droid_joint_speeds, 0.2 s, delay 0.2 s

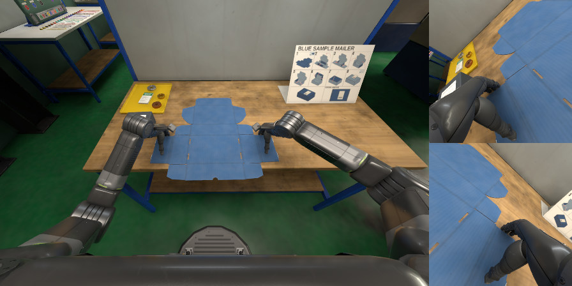R joints 49 47 -60 100 39 -70 49, 511 -233 869, -8 0 -100, 100 1 -8, 96, tips 15 -12 123, 21 106 124, 4 108 125, -13 107 122, -28 104 102. L joints 25 24 -18 101 20 -87 21, 504 233 870, -9 0 -100, -100 -1 9, 96, tips 15 12 123, 21 -106 124, 4 -107 125, -13 -107 122, -28 -104 102. Torso joints 342. Base. Head 0 52. Camera 73 0 1427, 61 0 -79, 0 -100 0

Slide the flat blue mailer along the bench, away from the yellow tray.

[-0.15, 0.16, 0.01, 0.32, -0.09, -0.05, 0.17, 0.00, 0.000, 0.000, 0.000, 0.000, 0.000, 0.000, -0.002, -0.005, 0.001, 0.000, 0.000, 0.000, 0.000, 0.000, 0.000, -0.24, 0.07, 0.05, 0.32, -0.01, -0.07, 0.08, 0.00, 0.000, 0.000, 0.000, 0.000, 0.000, 0.000, 0.000, 0.000, 0.000, 0.000, 0.000, 0.000, 0.000, 0.000, 0.000, 0.000, 0.000, 0.000, 0.00, 0.00, 0.00]
